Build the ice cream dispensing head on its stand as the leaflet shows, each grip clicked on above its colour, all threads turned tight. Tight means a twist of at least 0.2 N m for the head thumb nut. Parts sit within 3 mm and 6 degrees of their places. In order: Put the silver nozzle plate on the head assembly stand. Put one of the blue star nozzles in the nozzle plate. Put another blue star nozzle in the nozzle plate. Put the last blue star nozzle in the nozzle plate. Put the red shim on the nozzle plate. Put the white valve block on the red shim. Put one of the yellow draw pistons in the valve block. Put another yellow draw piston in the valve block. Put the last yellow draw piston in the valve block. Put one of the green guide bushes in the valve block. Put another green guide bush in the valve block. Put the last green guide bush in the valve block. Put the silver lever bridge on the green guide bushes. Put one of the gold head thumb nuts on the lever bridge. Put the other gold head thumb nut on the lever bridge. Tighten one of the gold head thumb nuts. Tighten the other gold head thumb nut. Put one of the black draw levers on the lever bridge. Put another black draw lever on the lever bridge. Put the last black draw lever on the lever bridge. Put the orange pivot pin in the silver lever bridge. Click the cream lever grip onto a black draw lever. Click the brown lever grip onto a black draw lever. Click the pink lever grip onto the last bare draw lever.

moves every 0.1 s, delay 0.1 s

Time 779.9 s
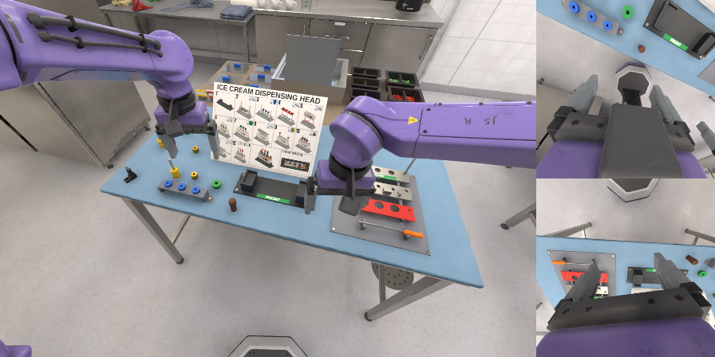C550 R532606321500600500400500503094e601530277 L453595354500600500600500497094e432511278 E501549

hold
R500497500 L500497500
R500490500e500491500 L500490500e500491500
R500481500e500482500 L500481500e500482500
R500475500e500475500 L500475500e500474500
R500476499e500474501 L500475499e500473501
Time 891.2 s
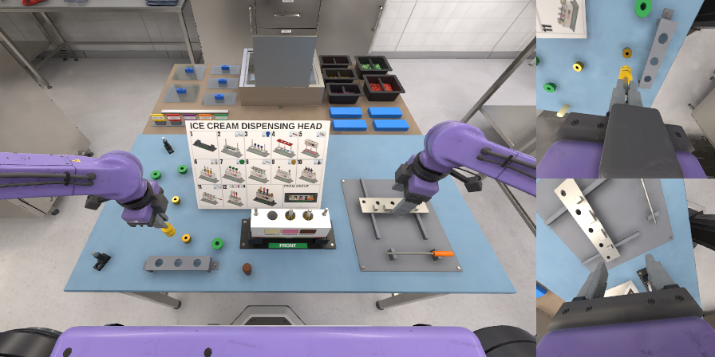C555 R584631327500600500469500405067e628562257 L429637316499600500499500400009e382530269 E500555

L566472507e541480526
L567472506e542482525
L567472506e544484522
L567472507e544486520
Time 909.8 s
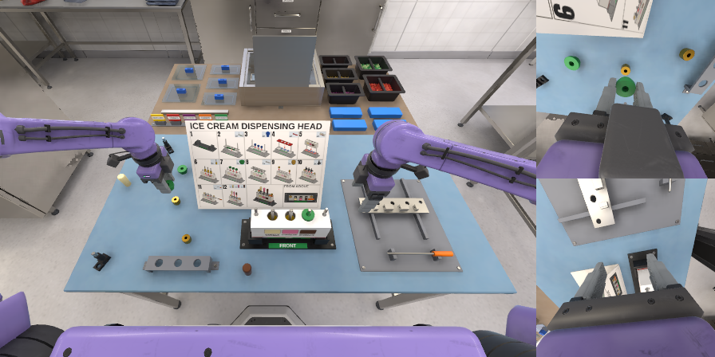C555 R564637333499600500498500400072e621565275 L422646349500600500499500400034e390541289 E500555

R566523518 L562481472e525476503
R566523518 L563482476e530478506
R565524517501500499500 L563483478e533480508
R557528515 L564482482
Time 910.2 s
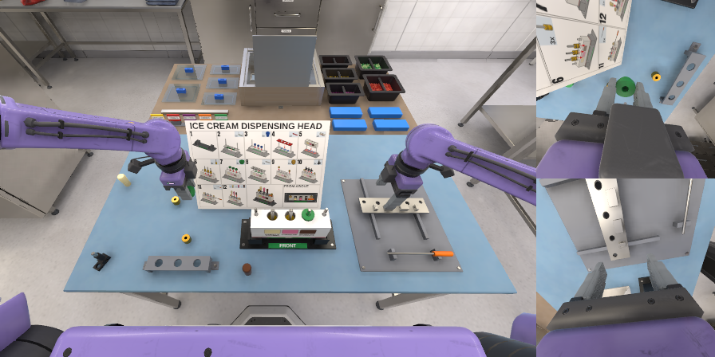C555 R586644339499600499499499400072e625569268 L442639339500600500499500400034e398533289 E500555

R547533513 L565482483
R531535509 L566482485
R517533505 L566483485
R506522502 L565483485e541491507
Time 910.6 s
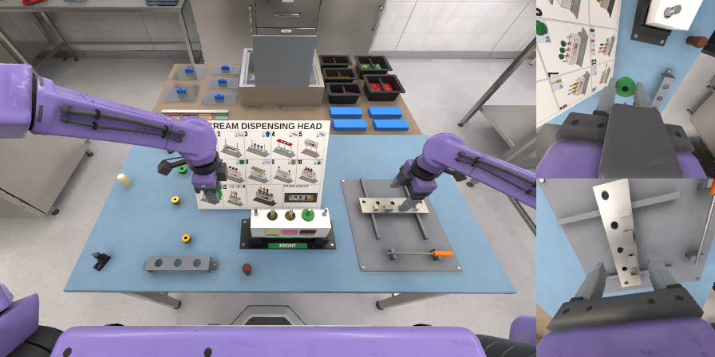C555 R601655343500600499499499400072e625571267 L463633334499600500499500400034e411527292 E500555

L565483485e540493505
L564482485e541495504
L565482485e543495502
R500500500 L565482485e544497501
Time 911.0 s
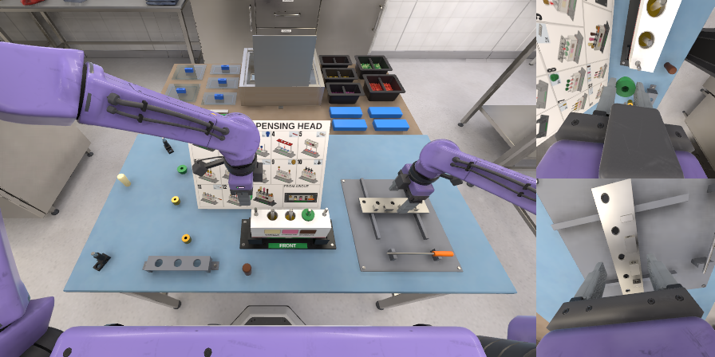C555 R602659343500600500499500400072e625573268 L485628329499600500499500400034e425523294 E500555

L565485485e544499500
L559494487e543504502
L550506489e539509503
L533517492e529512505
